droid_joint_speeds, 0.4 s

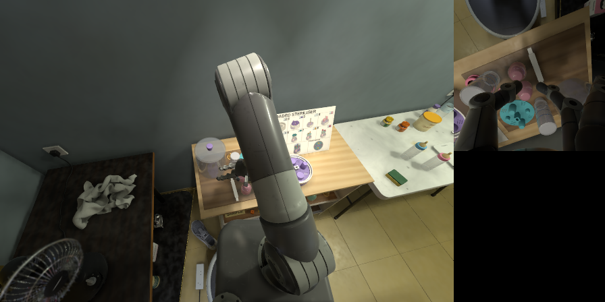R joints -27 47 -20 129 -98 -24 45, 445 79 152, 0 9 -100, 19 98 9, 27, tips 0 -26 176, 30 123 158, 0 24 178, -30 123 159. Torso joints 956. Camera 12 157 1034, 57 1 -82, 1 -100 0

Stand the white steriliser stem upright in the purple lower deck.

[-0.26, 0.29, 0.00, -0.30, -0.26, 0.08, -0.14, 0.82, 0.000, 0.000, 0.000, 0.000, 0.000, 0.000, 0.000, 0.000, 0.000, 0.000, 0.000, 0.000, 0.000]
